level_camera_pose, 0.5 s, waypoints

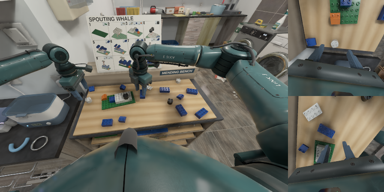R -18 364 364, 0 100 1, 68 1 -73, 42. L -325 369 357, 1 100 0, 1 0 -100, 73. Base. Head -7 48. Camera 464, 0 74 67, 100 0 0
R496591341500600501568501427042 L419592339501600500501500400073 B500500500 E500500

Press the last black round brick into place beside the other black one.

R537599338500600500580500440042
